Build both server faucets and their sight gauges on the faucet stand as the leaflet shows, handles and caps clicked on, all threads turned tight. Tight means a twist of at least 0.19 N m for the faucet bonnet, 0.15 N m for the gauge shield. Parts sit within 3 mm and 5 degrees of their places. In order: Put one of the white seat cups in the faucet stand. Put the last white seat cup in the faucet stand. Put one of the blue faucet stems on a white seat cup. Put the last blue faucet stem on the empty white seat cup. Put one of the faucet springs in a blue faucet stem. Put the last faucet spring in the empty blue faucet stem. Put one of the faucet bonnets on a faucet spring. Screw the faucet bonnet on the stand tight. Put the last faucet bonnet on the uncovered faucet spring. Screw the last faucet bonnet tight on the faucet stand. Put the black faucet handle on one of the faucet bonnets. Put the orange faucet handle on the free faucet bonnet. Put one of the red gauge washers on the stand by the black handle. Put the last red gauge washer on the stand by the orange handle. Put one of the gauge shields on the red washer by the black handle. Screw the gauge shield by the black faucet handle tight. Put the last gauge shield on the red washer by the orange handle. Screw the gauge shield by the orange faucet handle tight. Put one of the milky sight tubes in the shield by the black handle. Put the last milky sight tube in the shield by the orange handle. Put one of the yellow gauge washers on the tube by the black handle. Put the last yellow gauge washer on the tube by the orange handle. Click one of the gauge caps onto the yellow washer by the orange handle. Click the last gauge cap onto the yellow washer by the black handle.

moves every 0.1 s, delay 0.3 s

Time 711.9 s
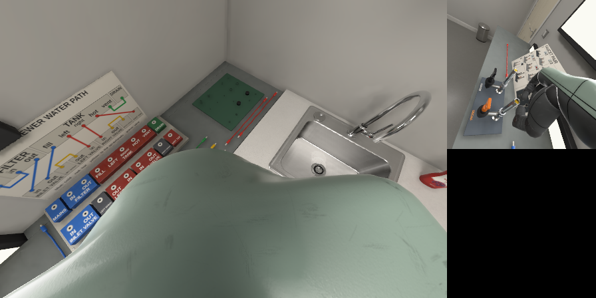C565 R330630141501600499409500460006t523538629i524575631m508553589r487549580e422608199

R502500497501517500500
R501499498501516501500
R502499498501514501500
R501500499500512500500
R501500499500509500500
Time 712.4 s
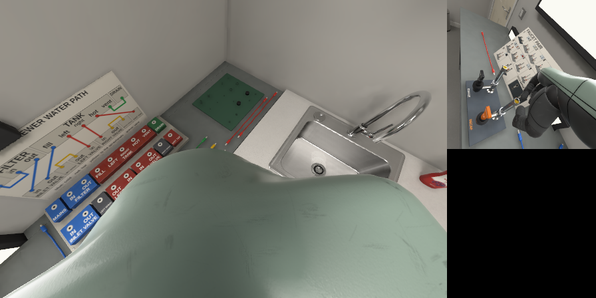C565 R331630140500600499400500494006t523538629i524575631m508553589r487549580e425607194

R501500499501505500500
hold
R500499501500500500500
hold
R500500500
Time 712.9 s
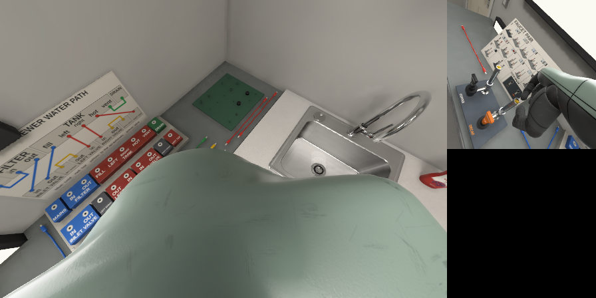C565 R332630140500600500401500511006t523538629i524575631m508553589r487549580e426604190

R500503498
R500507497
R500508498
R500506500
hold
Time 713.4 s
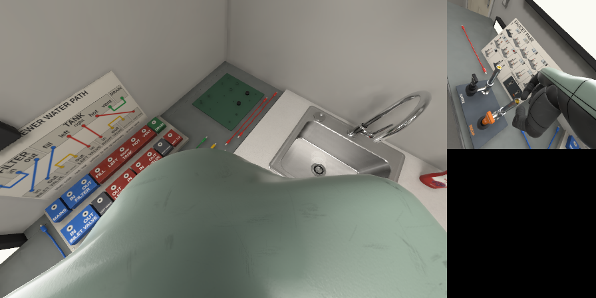C565 R332631139500600500401500511006t523538629i524575631m508553589r487549580e426604189

hold
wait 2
R501501500
R501503499
R501504499
R501503500
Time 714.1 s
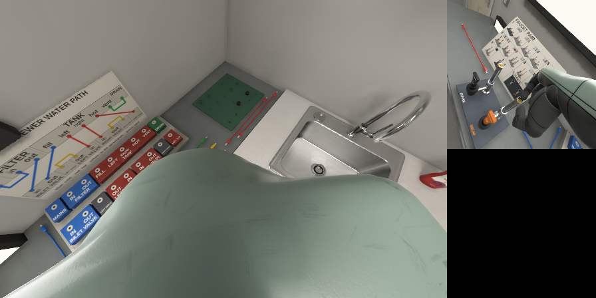C565 R332633139500600500401500510006t523538629i524575631m508553589r487549580e427604190

R501503500
R501503500
hold
R501502500
R501503500i499500500
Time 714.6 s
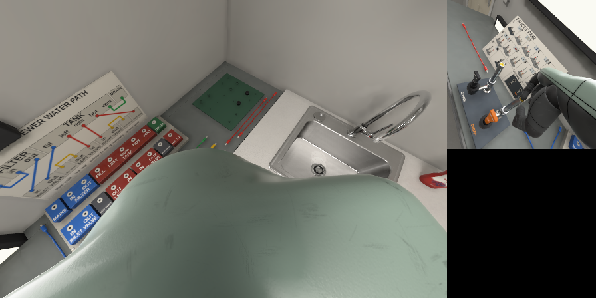C565 R332634139500600500401500510006t523538629i524575631m508553589r487549580e427605190

R501503501
R501503501
hold
hold
R501503500
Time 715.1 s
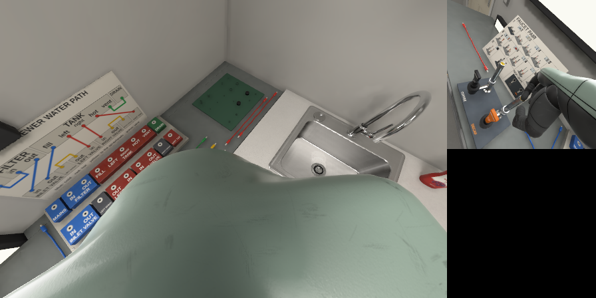C565 R332635139500600500401500510006t523538629i524574630m508553589r487549580e427606190

R500504500
R500505500i499500501
hold
R500505499i499501502
hold
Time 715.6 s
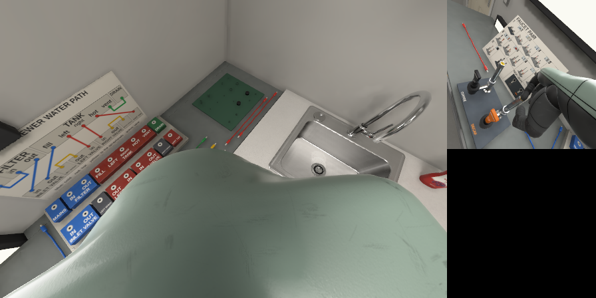C565 R332635139500600500401500510006t523538629i524574629m508553589r487549580e427606190

R501505499i499502503
R502506498
R502506499
R502506500i499502503
R501507501i499502503
Ri499502503
